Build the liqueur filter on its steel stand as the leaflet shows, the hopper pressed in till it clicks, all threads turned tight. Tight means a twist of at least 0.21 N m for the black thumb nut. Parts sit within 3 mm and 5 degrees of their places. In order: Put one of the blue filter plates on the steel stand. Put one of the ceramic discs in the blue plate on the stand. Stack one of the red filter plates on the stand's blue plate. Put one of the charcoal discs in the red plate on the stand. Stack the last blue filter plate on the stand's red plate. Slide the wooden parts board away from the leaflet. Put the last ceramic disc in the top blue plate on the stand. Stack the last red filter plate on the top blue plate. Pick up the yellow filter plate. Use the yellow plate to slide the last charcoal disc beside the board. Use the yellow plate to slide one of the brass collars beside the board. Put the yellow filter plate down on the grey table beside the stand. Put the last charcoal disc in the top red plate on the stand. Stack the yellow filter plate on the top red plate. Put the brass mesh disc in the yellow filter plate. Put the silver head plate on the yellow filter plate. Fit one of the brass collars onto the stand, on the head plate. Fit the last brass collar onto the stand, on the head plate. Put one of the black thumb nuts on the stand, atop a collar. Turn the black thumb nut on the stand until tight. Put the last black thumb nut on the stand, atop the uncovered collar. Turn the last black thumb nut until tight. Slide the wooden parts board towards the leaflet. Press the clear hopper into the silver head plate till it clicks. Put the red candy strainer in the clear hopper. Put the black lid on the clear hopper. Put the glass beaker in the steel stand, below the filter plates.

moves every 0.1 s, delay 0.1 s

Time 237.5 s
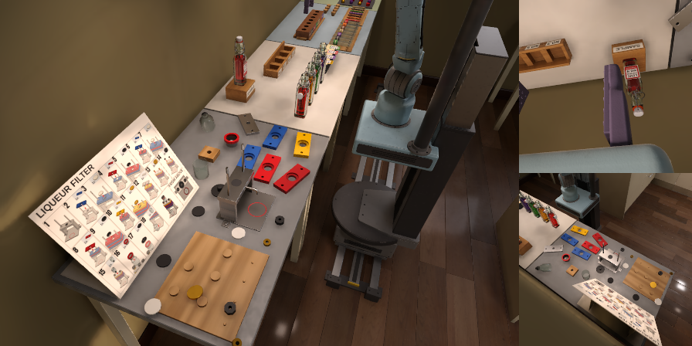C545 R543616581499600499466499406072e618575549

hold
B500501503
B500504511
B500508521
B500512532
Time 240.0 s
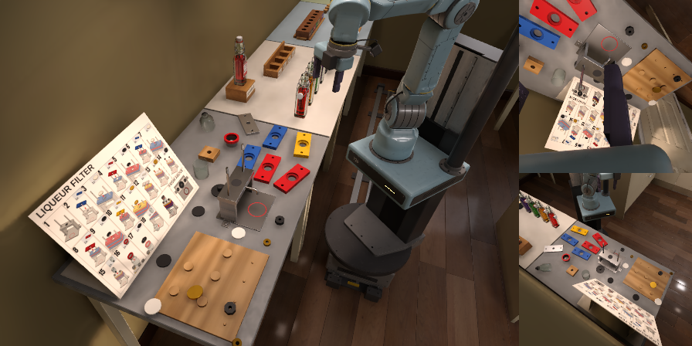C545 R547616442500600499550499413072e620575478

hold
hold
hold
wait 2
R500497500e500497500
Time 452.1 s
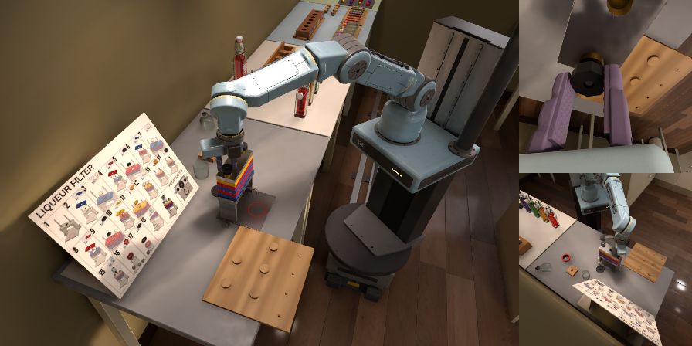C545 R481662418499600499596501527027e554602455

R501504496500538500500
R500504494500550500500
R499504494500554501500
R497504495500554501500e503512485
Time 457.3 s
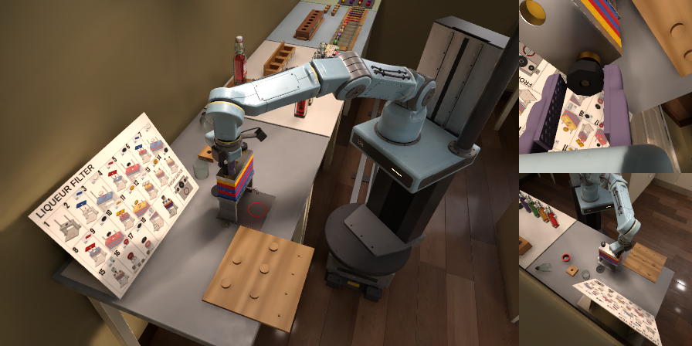C545 R481663414500600500574500433035e555610448

R503500507500446500500
R502500507500446499500
R500499508500447499500
R498500506500461500500
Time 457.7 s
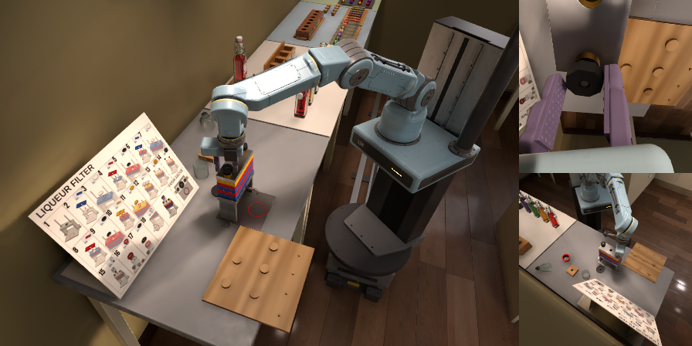C545 R482663417500600500600500509035e555604452

R498500502500484500486
R498500499
hold
hold
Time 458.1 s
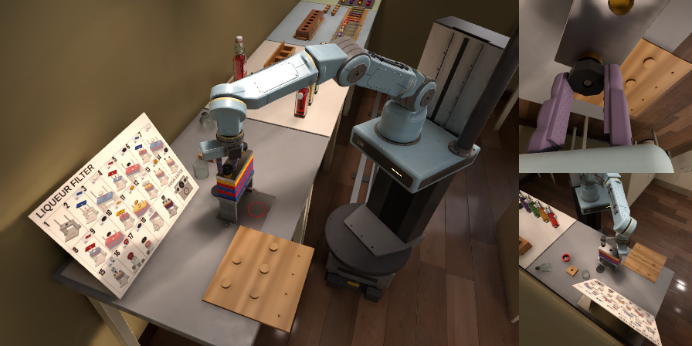C545 R482663418500600500595500532027e554603454

hold
R499500499500509501492
R499500498500520501500
R499500496500534501500
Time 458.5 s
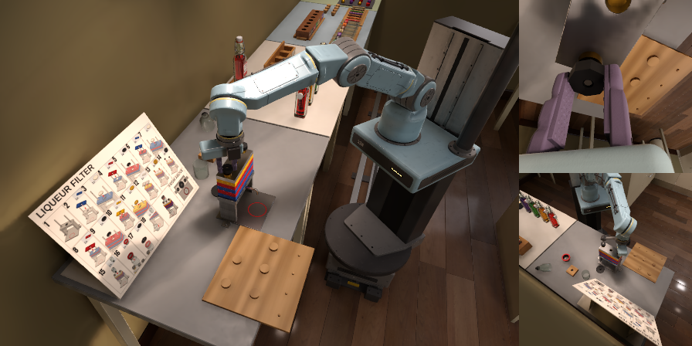C545 R482663417500600500597500523027e554603454

R499500495500546501500e503507488
R498500495500553501500e503510487
R497500495500553501500e501511489
R496500495501553501500
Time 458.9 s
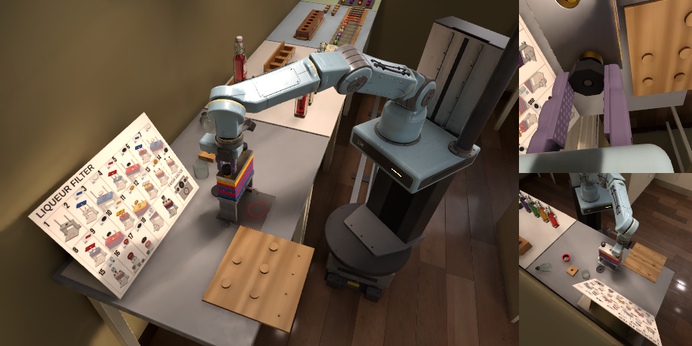C545 R481663415501600500590499457027e555607450

R495500496501553501500
R494500497501554502500
R494500498501554502500
R494500499501552501500
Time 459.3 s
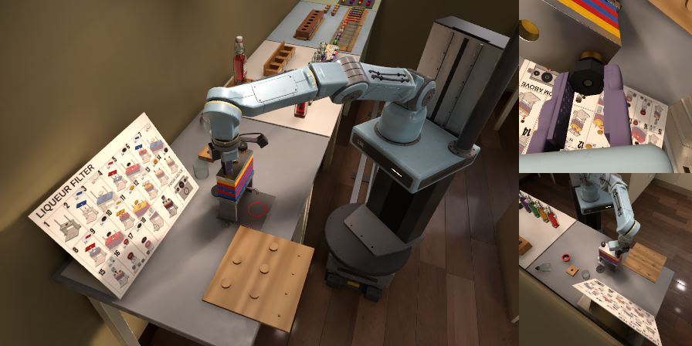C545 R479663414501600499531499405027e554612447

R494500500501552501500
R494500501501553501500
R495500502501554501500
R495500503501552501500
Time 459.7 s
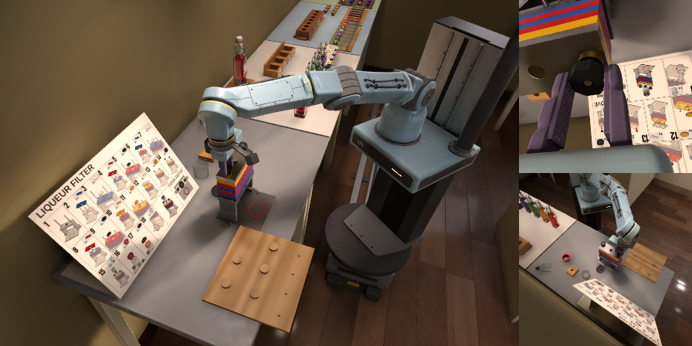C545 R477663414501600499453500411027e551618447

R496500504501552501500
R497500504501552501500
R498500505500554501500
R499500505500554501500
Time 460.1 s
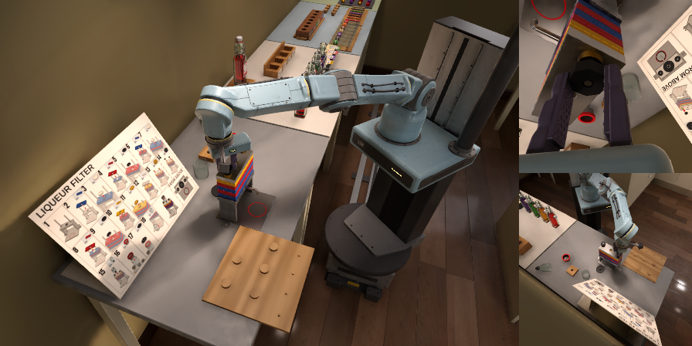C545 R475663416500600500408500461027e549621448

R500500505500554501500
R501500505500555501500e508499489
R502500504501556501500
R503500503501555502500
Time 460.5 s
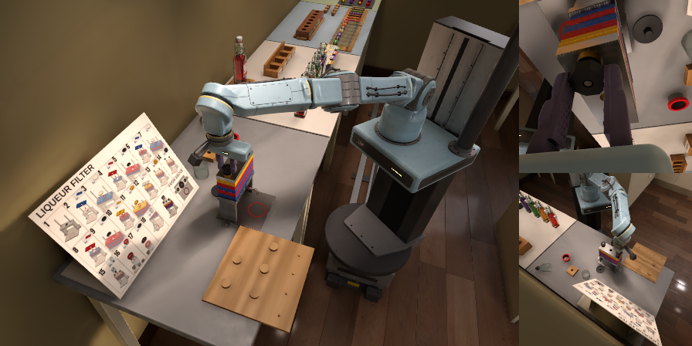C545 R476663419501600500413501550027e551620445

R504499503500556502500
R505499502500556502500
R505499500501556502500
R505499499501554502500
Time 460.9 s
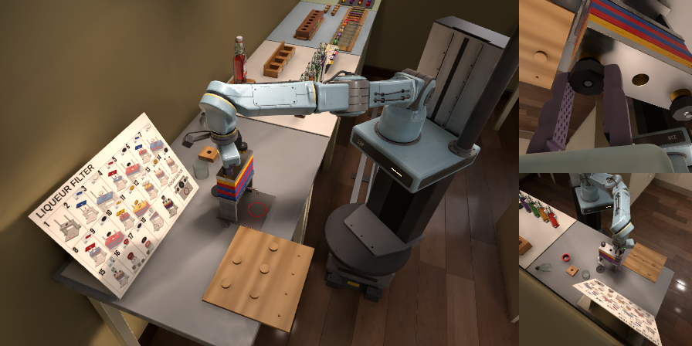C545 R477663420501600499469501595027e556620440

R503499499501535501500
R500499499501513501500
hold
hold
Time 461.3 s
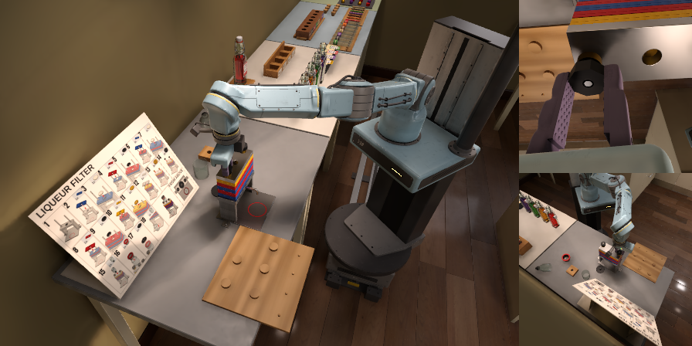C545 R479663420501600500521500598027e558621437

R499499500501499501510
R499500500501499501508
R500500501
R500500502500497500500
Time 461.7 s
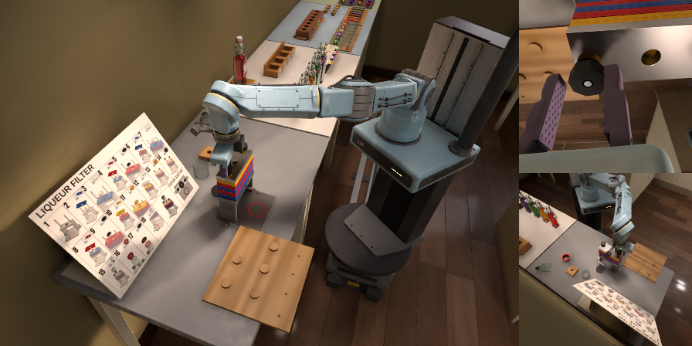C545 R479663420500600500521500598035e558621437

R498500503500487500500
R496500502500475500500
R494500500500460500500e492500508
R492500499500448499500
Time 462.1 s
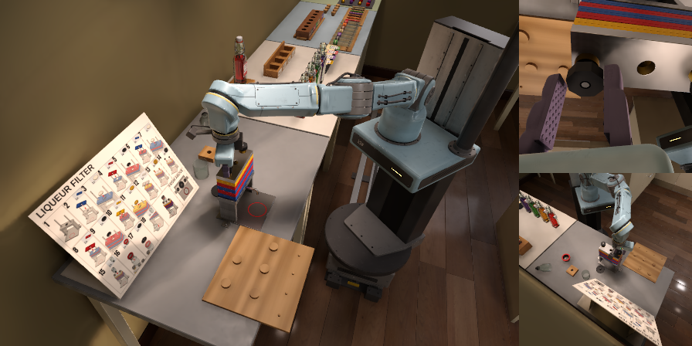C545 R478663421500600500494500600035e558619438

R492501497500444499500
R493500496500445500500
R495500494500444500500
R496500493500444499500
